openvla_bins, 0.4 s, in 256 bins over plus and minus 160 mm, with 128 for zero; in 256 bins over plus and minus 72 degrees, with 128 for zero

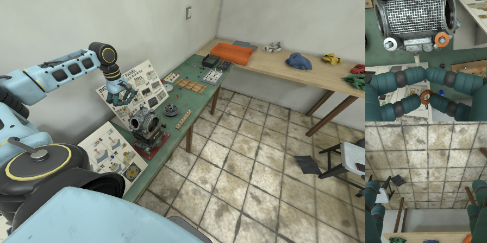R 482 173 285, 18 40 90, -85 -39 34, 112, tips 19 -66 131, 19 66 131, -19 66 131, -19 -66 131. L -261 -81 622, 5 69 73, -59 60 -53, 0, tips 19 6 109, 19 -7 109, -19 -13 108, -19 12 109. Base. Head 31 49. Camera 1466, 0 -66 -75

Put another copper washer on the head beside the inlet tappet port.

128 128 128 128 128 128 255 128 128 128 128 128 128 128 128 128 128 128 128 158 128 128 129 136 138 0 128 128 128 128 128 128 128 128 128 128 128 128 128 128 128 128 128
